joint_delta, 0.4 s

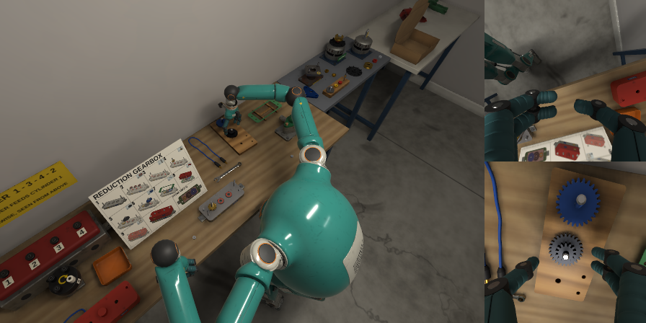R joints 110 83 -82 86 -78 85 -57, 560 -369 76, 1 1 -100, -8 -100 -2, 79, tips 0 -49 145, 12 48 147, -12 47 147. L joints 135 125 -82 131 -63 105 89, 297 397 198, -1 0 -100, 62 78 -1, 22, tips 0 20 129, 12 -19 130, -12 -19 130. Torso joints 386. Base. Camera 10 514 1195, 28 -52 -81, -87 -50 2

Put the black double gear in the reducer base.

R466493494506486460524501t500501500i500500500m500500500 L500500500500500500500501t500499500i500500500m500500500 B500500500
